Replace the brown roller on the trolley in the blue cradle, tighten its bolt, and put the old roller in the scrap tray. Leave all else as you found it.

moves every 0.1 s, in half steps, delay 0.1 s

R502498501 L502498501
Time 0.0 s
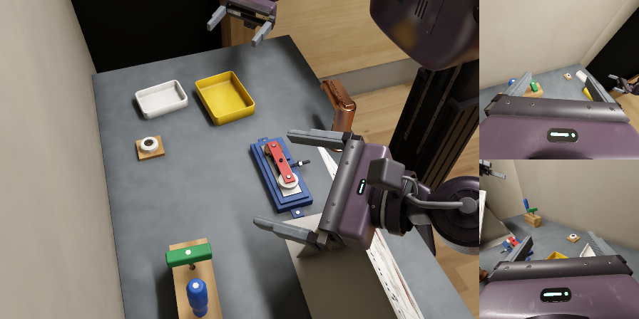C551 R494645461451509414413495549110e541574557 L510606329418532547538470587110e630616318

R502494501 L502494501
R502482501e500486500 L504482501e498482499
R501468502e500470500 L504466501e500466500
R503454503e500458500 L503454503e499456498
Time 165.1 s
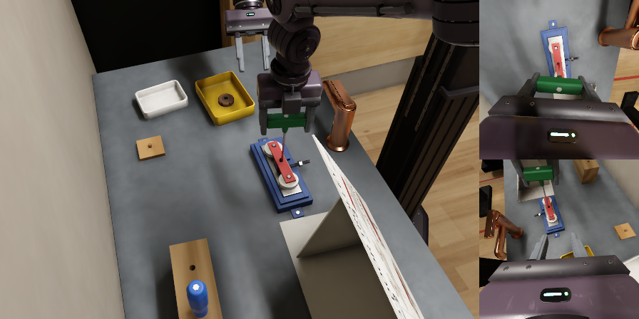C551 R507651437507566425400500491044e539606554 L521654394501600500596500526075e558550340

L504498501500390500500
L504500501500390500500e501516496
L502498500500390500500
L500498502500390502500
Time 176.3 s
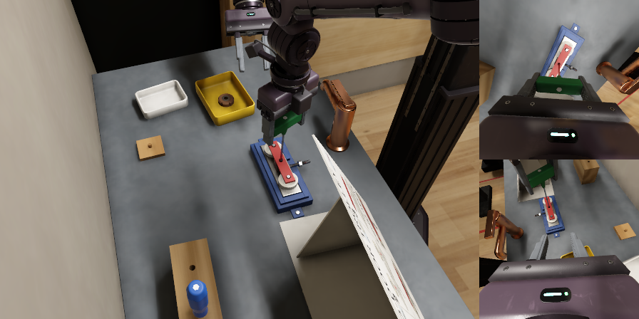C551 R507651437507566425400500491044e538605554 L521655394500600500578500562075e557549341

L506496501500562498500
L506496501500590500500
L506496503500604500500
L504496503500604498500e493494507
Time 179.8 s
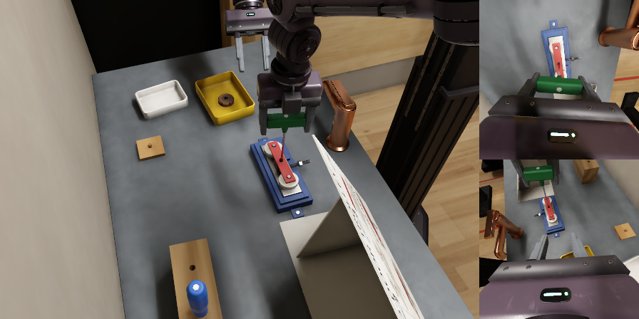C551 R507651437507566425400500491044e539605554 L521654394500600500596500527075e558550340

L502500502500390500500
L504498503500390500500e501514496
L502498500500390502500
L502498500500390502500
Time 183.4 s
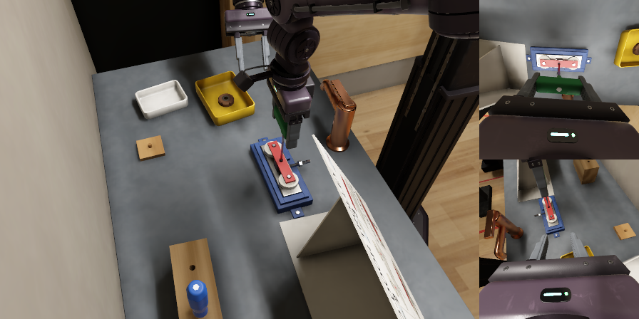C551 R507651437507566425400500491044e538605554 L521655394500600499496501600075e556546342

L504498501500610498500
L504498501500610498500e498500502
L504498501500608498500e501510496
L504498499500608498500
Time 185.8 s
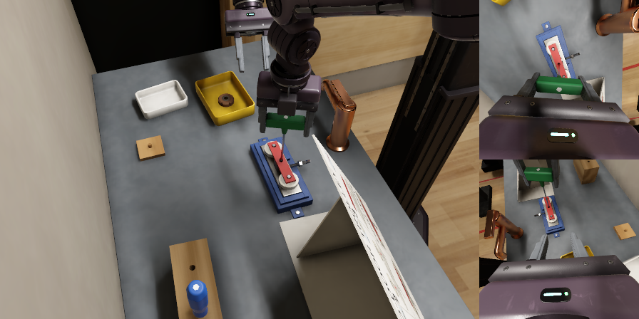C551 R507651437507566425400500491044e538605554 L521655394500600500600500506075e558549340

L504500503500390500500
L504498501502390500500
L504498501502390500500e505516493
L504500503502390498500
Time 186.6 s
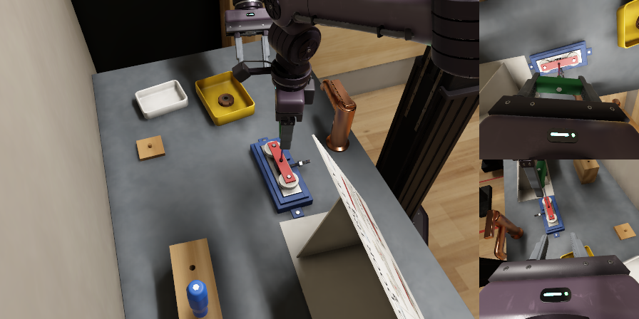C551 R507651437507566425400500491044e538605554 L521655394500600500484500599075e559556338

L504500503500390500500
L502500502502390500500e500512500
Re501504494 L502498502502390500500
Re501510494 L502498502502390498500e498500502
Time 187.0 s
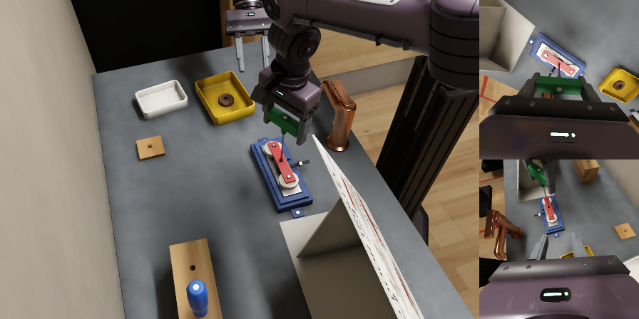C551 R507651437507566425400500491044e539605554 L521655394500600499422500563075e560559337

L502498502502390498500e498494502
L502498502502392500500
L502498502500390500500e500512498
Re499498496 L502498500502390500500e498494502
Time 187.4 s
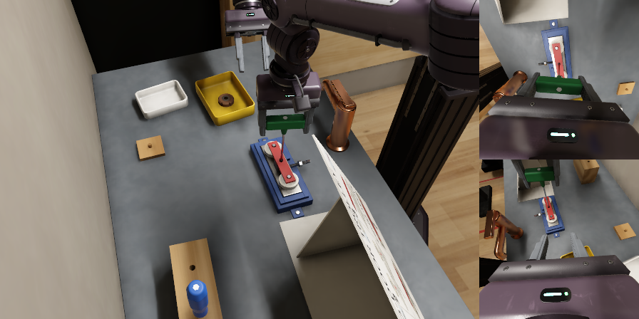C551 R507651437507566425400500491044e539606554 L521655394500600500401500485075e560559337

L502498500502390500500
Re497504495 L502498500500390500500e500504500
L502500500500394500500
L502504500502422500500
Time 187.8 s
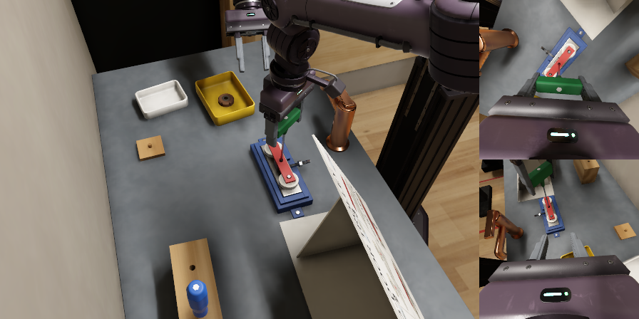C551 R507651437507566425400500491044e539606554 L521655394500600500454500411075e560560337

L502508500502458500500
L504506501500516500500
L504506503500568500500e493492505
L502506502500594500500
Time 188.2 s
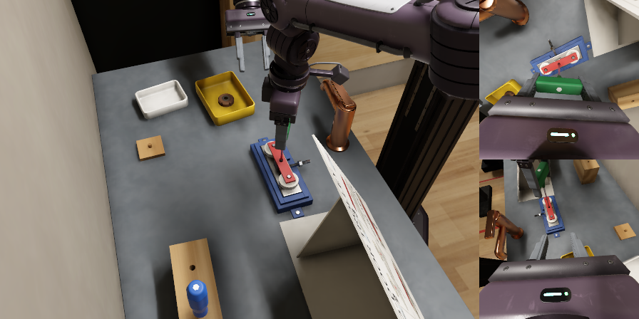C551 R508651437507566425400500491044e539606554 L521655394500600500465500406075e560560337

L502506500500594498500
L502506500502560500500
L504506501502522500500
hold
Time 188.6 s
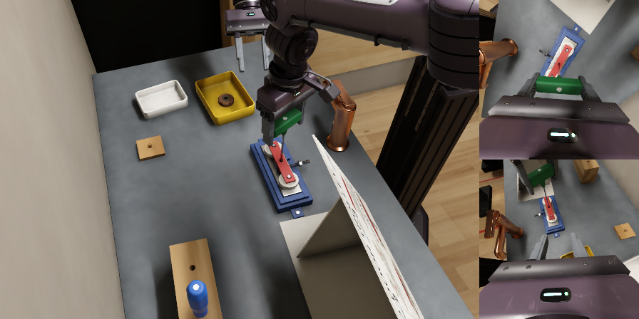C551 R507651437507566425400500491044e539606554 L521655394500600500423500436075e559559338

hold
L504506503500546500500e493492505
L504506503500590500500
L504506503502606500500
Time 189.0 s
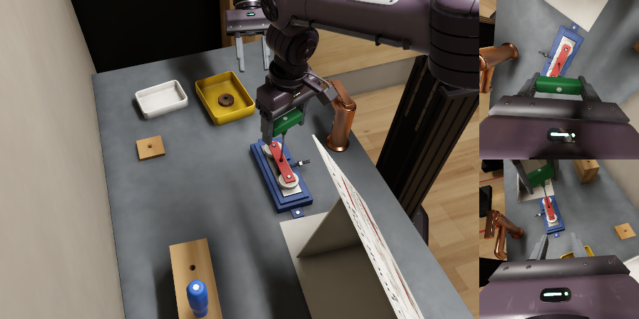C551 R507651437507566425400500491044e539606554 L521655394500600500415500447075e559558338

L506506503502610500500e495486505
L506506503502612500500
L506506503500610498500
L506506503500608498500e493486507
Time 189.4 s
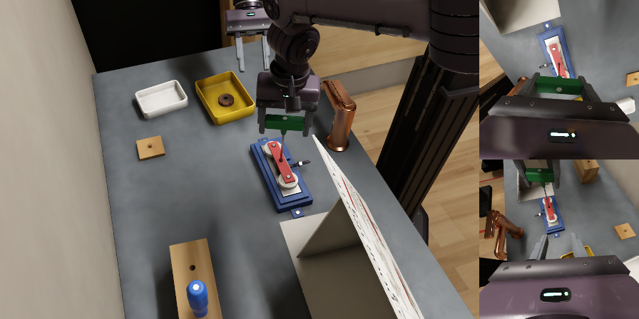C551 R507651437507566425400500491044e539606554 L521655394500600500402500521075e558555339

L506506503502606498500
L506506501502608498500
L506506501502612500500e495482507
L506506501502612500500
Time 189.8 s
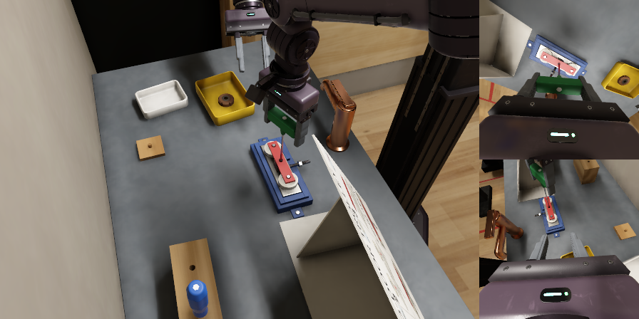C551 R507651437507566425400500491044e539607554 L521655394500600499444501583075e557552340

L506506503500608498500
L506506503500608498500e495502503
L506506501500606498500
L506506501502608498500e498502502
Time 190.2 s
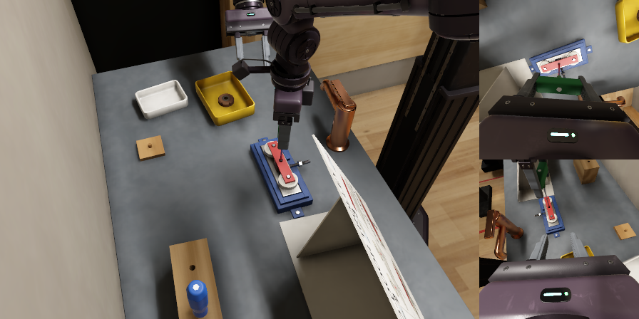C551 R507651437507566425400500491044e539606554 L521655394500600499529501596075e557548341

L506506501502606498500e501512496
L506506501502568498500
hold
hold
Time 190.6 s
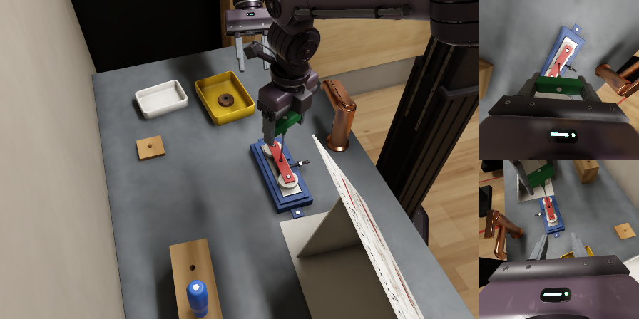C551 R507651437507566425400500491044e539606554 L521655394500600500577500564075e557549341

hold
L506500501500518498500
L506496501500538498500
L506496501500564498500
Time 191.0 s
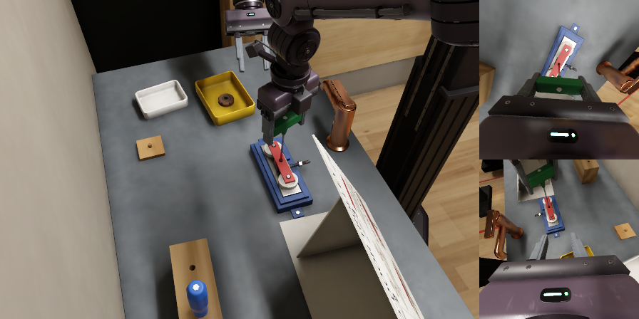C551 R507651437507566425400500491044e539606554 L521655394500600500580500560075e557549341

L506496501500586500500
L504496501500598500500
L504498501500600498500
L502498500500598498500e495502505
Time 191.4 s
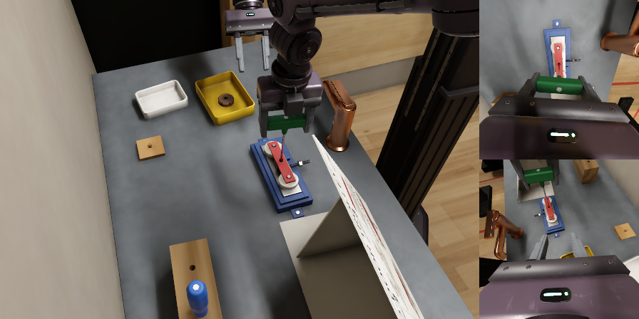C551 R507651437507566425400500491044e539606554 L521655393499600500600501495075e557546342

L502498500500594498500
L502496500500572498500
L502494500500548500500
L504492501500538500500
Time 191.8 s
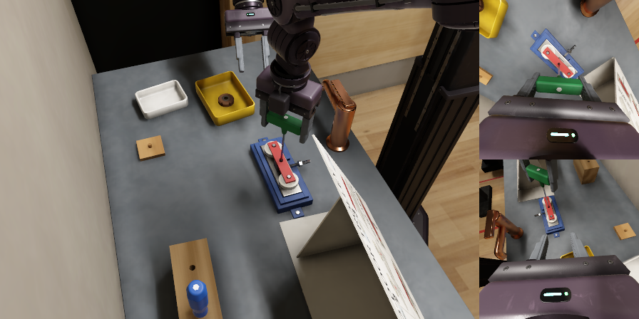C551 R507651437507566425400500491044e539606554 L521655394500600500579500439075e557545342

L502492500500534500500
L500496500500520500500
hold
hold
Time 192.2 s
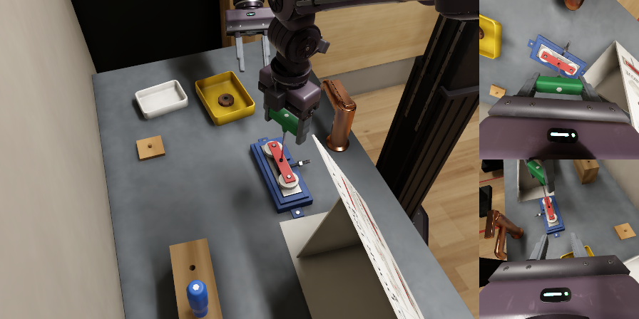C551 R507651437507566425400500491044e539606554 L521654393500600500565500424075e557544342

hold
hold
L504498501
hold
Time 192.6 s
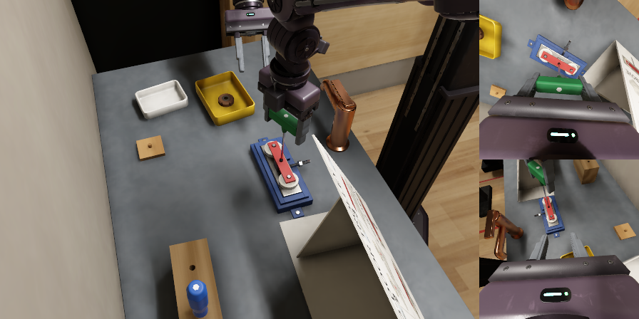C551 R507651437507566425400500491044e539606554 L521654393500600500566500425075e557544342

hold
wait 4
L502500500
L502502500
L502504500
